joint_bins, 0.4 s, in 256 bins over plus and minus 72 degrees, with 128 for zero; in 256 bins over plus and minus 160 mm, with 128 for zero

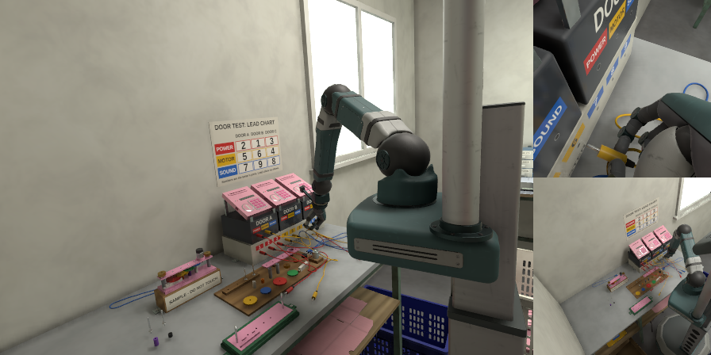R joints 40 54 105 -1 76, 508 -328 58, 50 34 -79, -19 -85 -49, 1, tips 19 35 107, 22 56 108, 6 46 62. Torso joints 721. Camera -76 733 527, 58 -79 -18, -81 -57 -10

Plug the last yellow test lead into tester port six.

127 135 118 137 124 0 127 129 127 128 128 128 128 128 128 128
